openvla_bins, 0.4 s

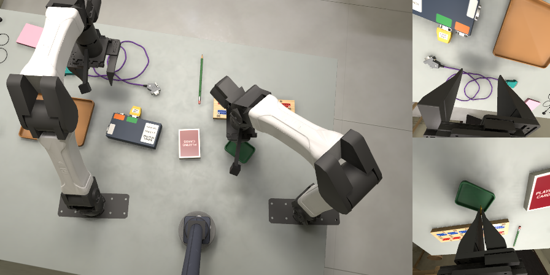R 89 11 934, -1 14 99, -100 -1 -1, 3. L -311 -162 928, -5 35 94, -99 -10 -2, 75. Camera 948, 0 -29 -96

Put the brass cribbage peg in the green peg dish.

125 132 133 129 127 129 0 128 128 128 128 128 128 255
